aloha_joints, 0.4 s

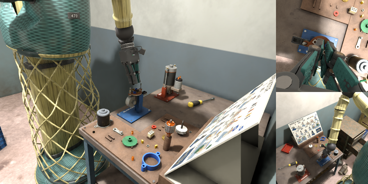R joints 122 -10 44 127 67 45 141, 491 122 178, 34 0 -94, 0 -100 1, 7. Torso joints 820. Base. Camera 1003 -466 490, -57 69 -43, 75 66 6
[2.132, -0.172, 0.763, 2.220, 1.176, 0.785, 2.459, 0.06, 0.820, 0.000, 0.000, 0.000]

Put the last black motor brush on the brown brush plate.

[2.123, -0.173, 0.760, 2.217, 1.165, 0.786, 2.466, 0.00, 0.820, 0.000, 0.000, 0.000]
